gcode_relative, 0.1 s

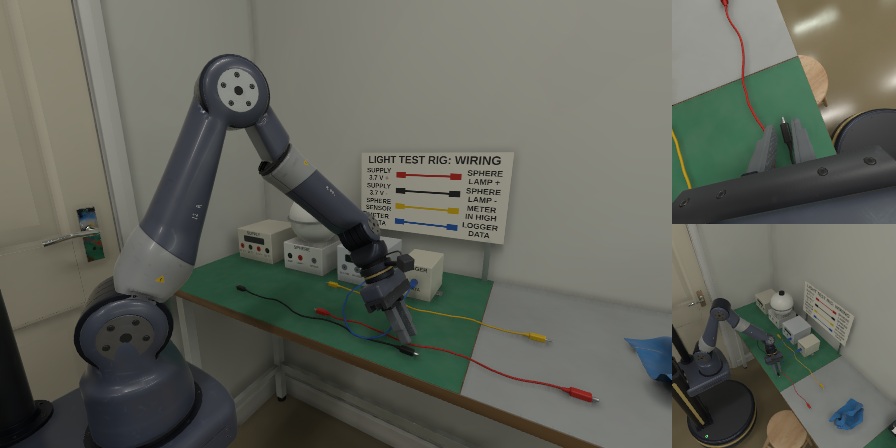R 409 -310 46, -3 -50 -87, -100 6 0, 21. Base. Camera -133 -486 412, 82 51 -24, 53 -85 -2

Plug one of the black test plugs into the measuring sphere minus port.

G91 G1 X0.0 Y0.2 Z-7.3 A0.0 B0.0 C0.0 S18.8
